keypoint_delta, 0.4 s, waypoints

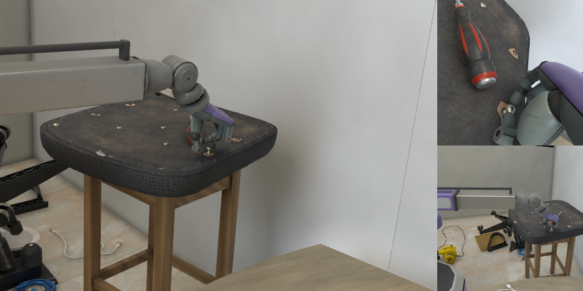R 18 578 1497, 4 100 -4, 71 0 70, 0, tips 19 33 103, 18 63 104, 7 34 80, -8 30 72, -18 31 64. Camera 783, 2 35 94, 100 -7 0

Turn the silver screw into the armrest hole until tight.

R487503499546498496521497517t500499500i500500500m499501505r499501504l500501505
